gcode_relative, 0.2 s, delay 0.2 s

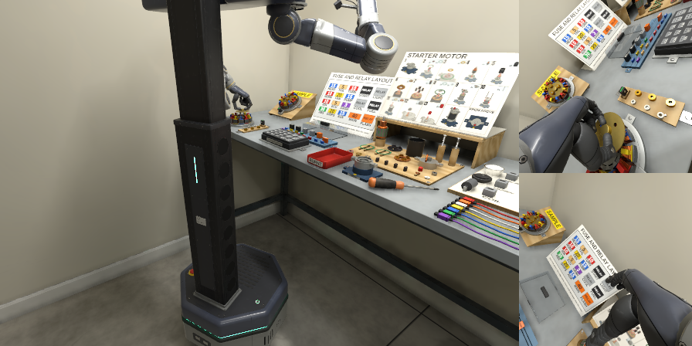R 463 -373 1236, 0 0 -100, 100 0 0, 96, tips 15 -12 123, 21 106 124, 4 106 125, -13 107 122, -28 104 102. L 461 214 941, 0 -1 -100, -60 80 0, 7, tips 18 -31 107, 18 -62 108, 6 -45 63, -10 -43 57, -22 -42 51. Base. Camera -862 -655 1267, 79 46 -40, 50 -87 -1

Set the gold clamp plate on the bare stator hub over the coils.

T1 G91 G1 X-0.4 Y0.2 Z0.2
T2 G91 G1 X2.1 Y2.7 Z-7.6 A-0.4 B-0.1 C-0.6 S0.0
